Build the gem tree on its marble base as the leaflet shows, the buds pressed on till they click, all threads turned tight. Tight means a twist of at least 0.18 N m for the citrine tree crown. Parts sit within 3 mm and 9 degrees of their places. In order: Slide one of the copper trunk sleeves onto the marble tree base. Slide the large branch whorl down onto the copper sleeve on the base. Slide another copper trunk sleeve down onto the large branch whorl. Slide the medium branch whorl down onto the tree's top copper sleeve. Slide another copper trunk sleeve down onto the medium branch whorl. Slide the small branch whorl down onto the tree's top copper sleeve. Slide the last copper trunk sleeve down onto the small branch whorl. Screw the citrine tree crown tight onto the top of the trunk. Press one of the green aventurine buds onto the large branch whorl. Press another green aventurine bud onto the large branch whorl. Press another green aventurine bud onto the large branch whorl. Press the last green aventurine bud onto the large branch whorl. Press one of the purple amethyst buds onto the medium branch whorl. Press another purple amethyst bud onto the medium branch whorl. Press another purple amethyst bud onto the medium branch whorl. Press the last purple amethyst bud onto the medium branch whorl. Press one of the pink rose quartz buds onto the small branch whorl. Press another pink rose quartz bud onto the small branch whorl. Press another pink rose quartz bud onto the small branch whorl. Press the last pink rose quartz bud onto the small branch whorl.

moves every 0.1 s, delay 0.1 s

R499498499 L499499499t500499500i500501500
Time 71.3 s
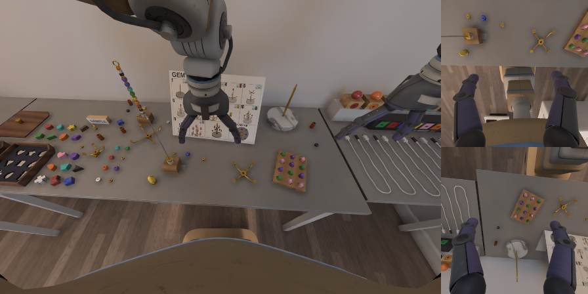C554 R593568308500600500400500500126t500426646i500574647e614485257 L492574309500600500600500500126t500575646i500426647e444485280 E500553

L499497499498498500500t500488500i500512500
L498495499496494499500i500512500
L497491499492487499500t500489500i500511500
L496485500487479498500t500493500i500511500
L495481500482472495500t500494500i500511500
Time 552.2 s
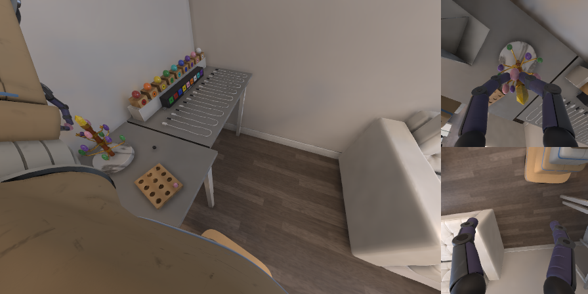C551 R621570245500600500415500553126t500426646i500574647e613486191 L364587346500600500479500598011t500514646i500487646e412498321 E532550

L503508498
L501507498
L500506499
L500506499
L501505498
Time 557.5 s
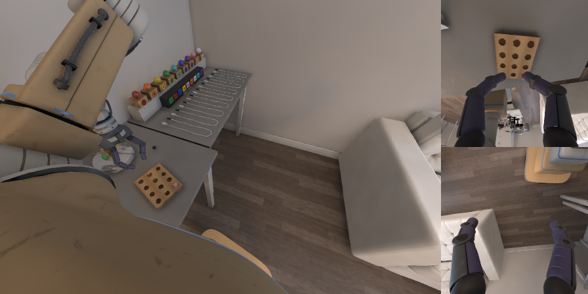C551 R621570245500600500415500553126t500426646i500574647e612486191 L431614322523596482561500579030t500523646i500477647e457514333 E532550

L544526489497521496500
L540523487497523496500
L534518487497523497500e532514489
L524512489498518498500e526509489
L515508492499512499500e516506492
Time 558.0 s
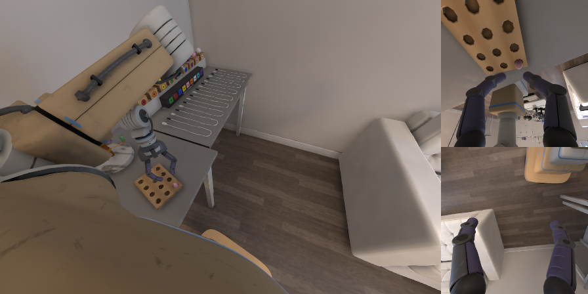C551 R621570245500600500415500553126t500426646i500574647e612486191 L451626315518593468587500550030t500523646i500477647e475523329 E532550

L506503496499506499500e509505496
L501500499e503503499
hold
hold
hold
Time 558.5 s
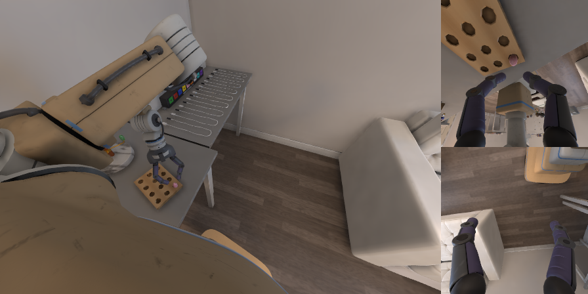C551 R621570245500600500415500553126t500426646i500574647e612486191 L453627315517593466589500545030t500523646i500477647e477524328 E532550

hold
L498499500
hold
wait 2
L499502499
L499507499
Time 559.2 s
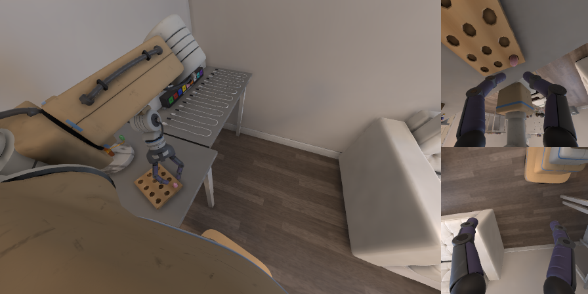C551 R621570245500600500415500553126t500426646i500574647e612486191 L452627315517593466589500545030t500523646i500477647e477525328 E532550

L499512499
L499516499
L499516499
L499515499
L499510499501500500500
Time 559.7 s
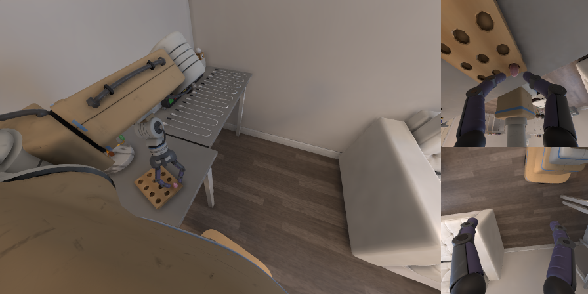C551 R621570245500600500415500553126t500426646i500574647e612486191 L452636314517593466589500545030t500523646i500477647e476532329 E532550

L500506500
hold
hold
hold
Lt500494500i500505500
hold
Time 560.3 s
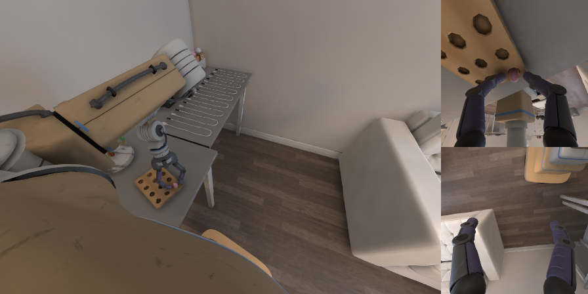C551 R621570245500600500415500553126t500426646i500574647e612486191 L452637315517593467589500545030t500523646i500477647e476533330 E532550

Lt500494500
Lt500499500i500505500
Lt500500499i500505500
Li500505500
Li500505500
Li500505500
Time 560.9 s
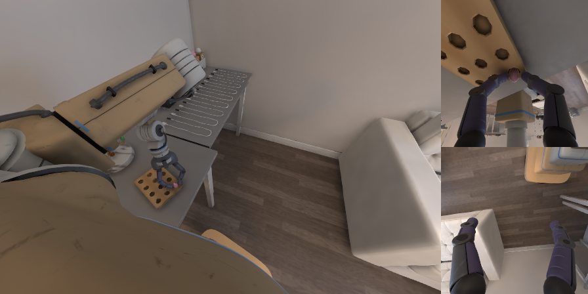C551 R621570245500600500415500553126t500426646i500574647e612486191 L452637315517593467589500545020t500520646i500483647e476533330 E532550

Li500505500
Li500506500
Lt500494498i500509497
Lt500493498
Lt500493498i500509496
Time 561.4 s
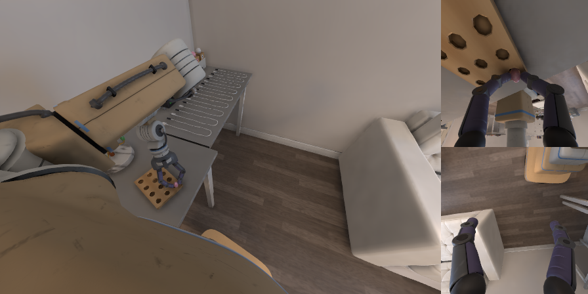C551 R621570245500600500415500553126t500426646i500574647e612486191 L452637315517593467589500545013t500517645i500488646e476533330 E532550

L499500499t500493498i500510496
Li500512495
Lt500493498i500513495
Lt500492497i500514494
L499499499t500491497i500515493
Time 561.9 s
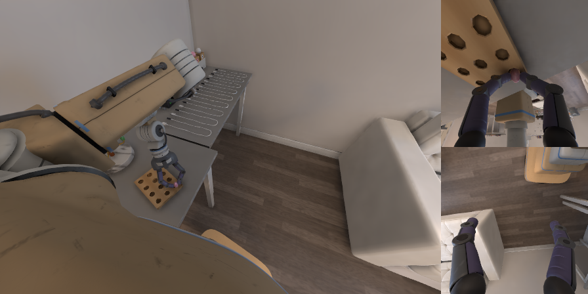C551 R621570245500600500415500553126t500426646i500574647e612486191 L452637315517593467589500545012t500516645i500488646e476533330 E532550

L499496499t500490497i500516493
L499491499t500489496i500517492
L497482500500502500500t500491497i500514494
L493474502500504500500t500494498i500511496
L486467506500509500500
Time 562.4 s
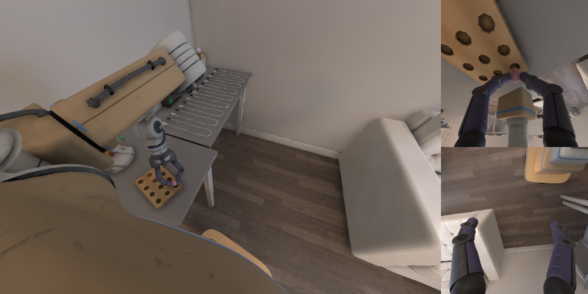C551 R621570245500600500415500553126t500426646i500574647e612486191 L451631315516593467590500543011t500516645i500488646e476528329 E532550

L479463510500514500500t500492497i500513495e496472497
L471462514499519500500t500490496i500516493
L465463517499523500500t500489496i500518492
L461466520500525500500t500487495i500520490
L460469521500525500500t500485494i500523489
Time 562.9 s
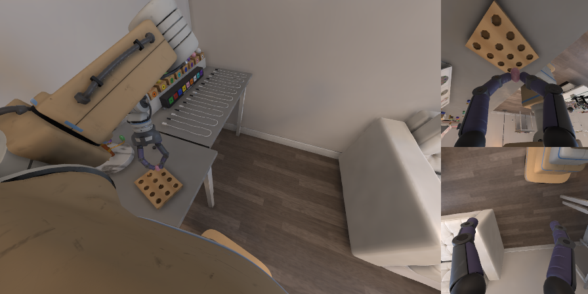C551 R621570245500600500415500553126t500426646i500574647e612487191 L435612323503593463600499508011t500516645i500488646e473516328 E532550

L458471522500523500500t500483493i500525487
L458474523500520501500
L456476525500516501500
L455479526500512501500
L455481526500509500500
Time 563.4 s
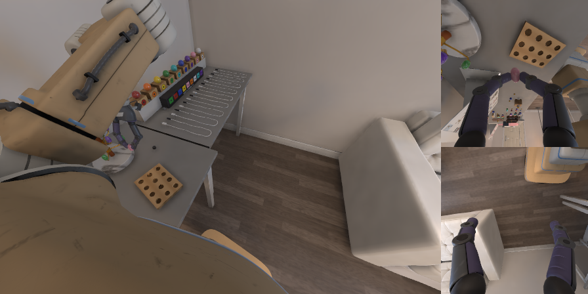C551 R621570245500600500415500553126t500426646i500574647e612487191 L409597338490593464596500472010t500515645i500489646e460513332 E532550

L454482527500509500500e454493507
L454482528500509501500e453492503
L457482527501509501500
L462484524501508500500
L467486520501507500500
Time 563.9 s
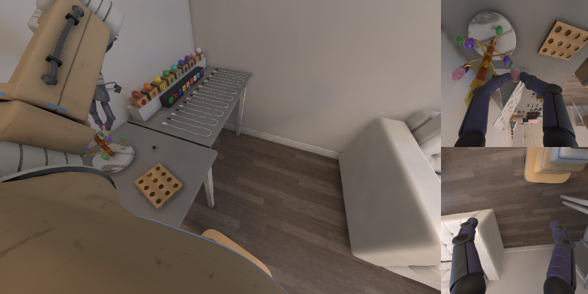C551 R621569245500600500415500553126t500426646i500574647e612486191 L388589352485593466591499458010t500515645i500489646e434509333 E532550

L476490514501505501500
L485493509501504501500
L494495504t500486494i500521490
Lt500492497i500513494
Lt500494498i500511496
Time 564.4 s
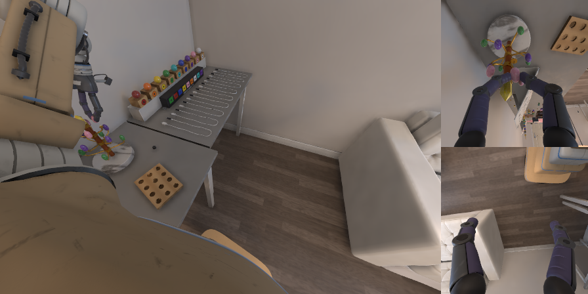C551 R621569245500600500415500553126t500426646i500574647e612486191 L381586357483593467588500453011t500516645i500488646e424510332 E532550

hold
Lt500493497
hold
hold
L502498497
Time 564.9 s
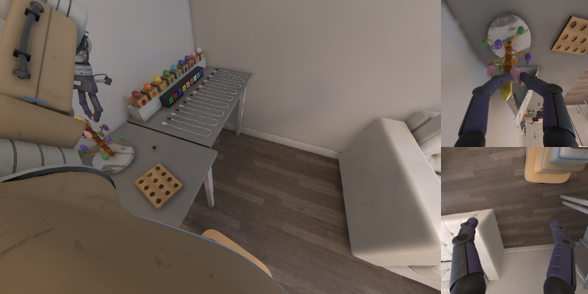C551 R621569245500600500415500553126t500426646i500574647e612486191 L381586357483593467588500453012t500516645i500488646e424510332 E532550

hold
hold
hold
L499503499
L498507500
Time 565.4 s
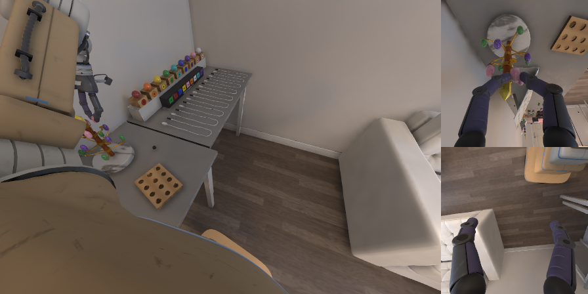C551 R621569245500600500415500553126t500426646i500574647e612486191 L381587357482593467588500453012t500516645i500488646e425510332 E532550

L499507500
L500506499500500500500
L500506498
L500506498
L500506498
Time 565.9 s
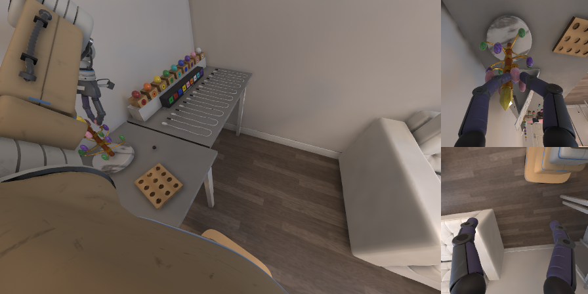C551 R621569245500600500415500553126t500426646i500574647e612486191 L380591357483593467588500453012t500516645i500488646e424513333 E532550

L500504498
L501501498
L501500498t500493497i500513494
Lt500491497i500516493
Lt500489496i500518492
